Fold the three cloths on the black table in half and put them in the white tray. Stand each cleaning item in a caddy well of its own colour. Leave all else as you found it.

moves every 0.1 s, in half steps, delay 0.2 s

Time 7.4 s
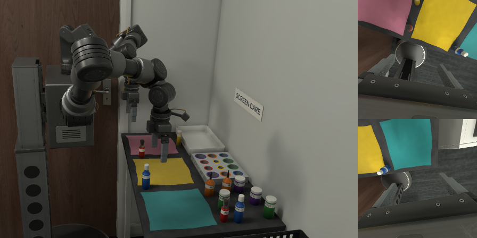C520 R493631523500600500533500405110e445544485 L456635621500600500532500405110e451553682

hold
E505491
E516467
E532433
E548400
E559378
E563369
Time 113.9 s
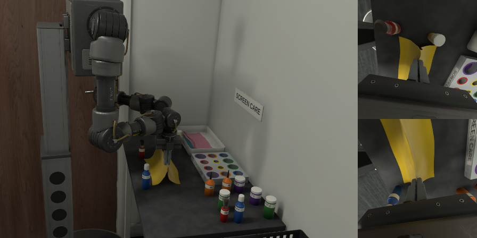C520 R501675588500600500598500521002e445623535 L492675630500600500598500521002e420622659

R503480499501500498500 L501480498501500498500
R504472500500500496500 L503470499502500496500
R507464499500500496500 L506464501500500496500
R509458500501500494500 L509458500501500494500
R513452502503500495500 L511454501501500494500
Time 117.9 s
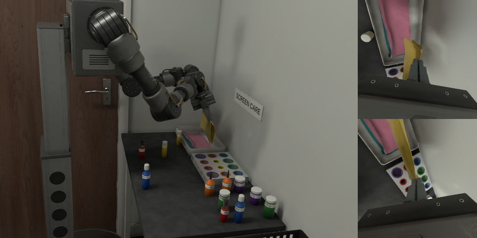C520 R551640643543590502590457505002e496604572 L548640686543590502590457505002e451610668

L501498503
hold
hold
B500500501
B500500510
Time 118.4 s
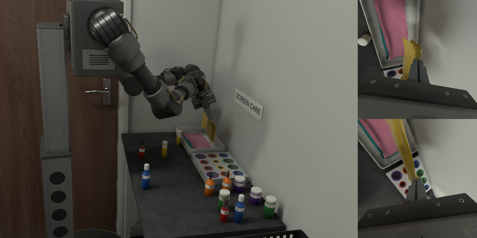C520 R552640646544590502590456505002e497602574 L549640688544590503590456504002e452609669

B500500526
L496498503 B500500543
R497500505 L495500504498500499500 B500500553
L497500505 B500500553
B500500544
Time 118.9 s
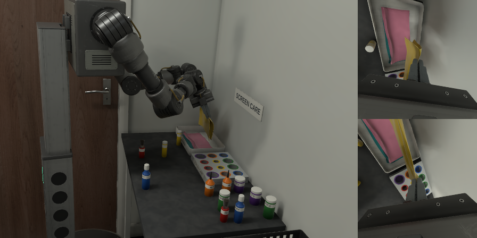C520 R548640655543590506589456511002e498602581 L542640698543590506589456511002e446609672

B500500529
hold
R503500492 L505500494
hold
L500500500
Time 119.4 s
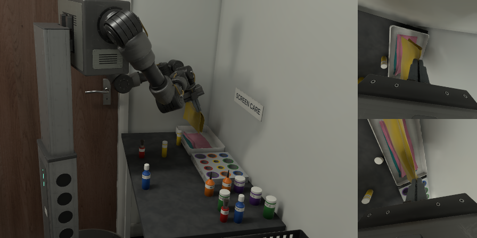C520 R538640675543590511587456523002e500602593 L527640716543590511587456523002e436609676

hold
hold
hold
hold
R507500500 L507500500
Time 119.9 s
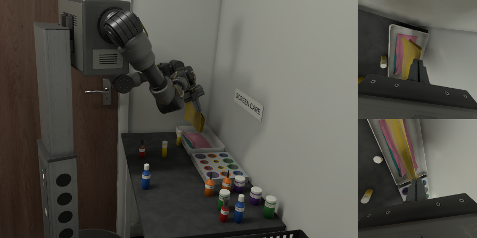C520 R539640674542590511587456523002e500603593 L528640715543590511587456523002e436609676

R516500502 L515500504
R525500507 L525500507
R532500507501500498500 L532500507501500498500
R538502506 L540500508
R542502507500500497500 L542500507500500497500
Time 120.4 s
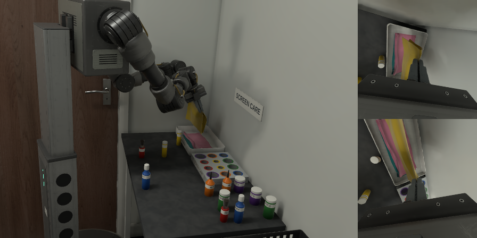C520 R542640674542590511587456523002e500602594 L531640715542590511587456523002e439608677

R544500509500500497500 L545500510
R543498510 L545500510502500497500
R543500510502500497500 L544500508
R543500510 L541500509
R538500506 L537498508500502497500
